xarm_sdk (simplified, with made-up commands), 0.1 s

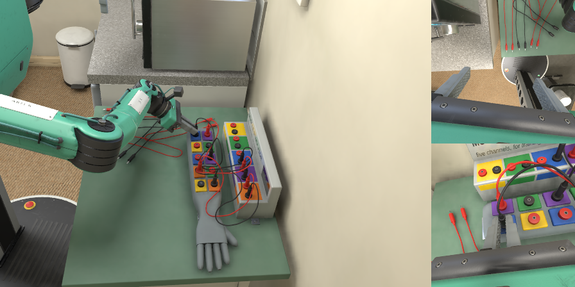R 618 166 91, 75 17 -64, 23 -97 0, 10. L 319 328 411, 0 0 -100, 0 -100 0, 110. Camera 731 -821 931, -3 74 -67, 99 12 10
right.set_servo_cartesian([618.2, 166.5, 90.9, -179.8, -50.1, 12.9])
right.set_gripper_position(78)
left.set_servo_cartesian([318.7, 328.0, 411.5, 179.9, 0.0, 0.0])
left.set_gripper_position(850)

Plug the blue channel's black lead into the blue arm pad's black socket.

right.set_servo_cartesian([619.0, 166.8, 91.0, -180.2, -48.5, 13.2])
right.set_gripper_position(1)
left.set_servo_cartesian([321.3, 329.0, 411.1, 179.9, 0.1, 0.0])
